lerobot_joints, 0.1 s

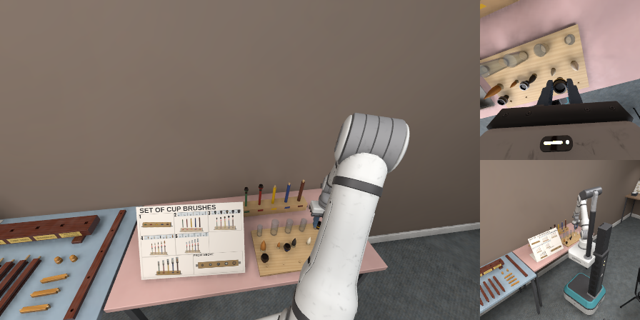R joints 41 32 114 0 34 -23, 424 -311 146, -1 0 -100, -30 -95 0, 27. Torso joints 549. Base. Camera 10 131 819, 81 -18 -56, -22 -98 0
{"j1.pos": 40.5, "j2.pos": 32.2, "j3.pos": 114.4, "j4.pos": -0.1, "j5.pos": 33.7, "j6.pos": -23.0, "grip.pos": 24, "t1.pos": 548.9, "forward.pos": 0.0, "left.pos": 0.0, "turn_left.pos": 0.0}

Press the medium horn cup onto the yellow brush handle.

{"j1.pos": 34.5, "j2.pos": 31.7, "j3.pos": 108.5, "j4.pos": 0.4, "j5.pos": 40.0, "j6.pos": -17.4, "grip.pos": 1, "t1.pos": 548.9, "forward.pos": -0.2, "left.pos": 0.0, "turn_left.pos": 0.0}
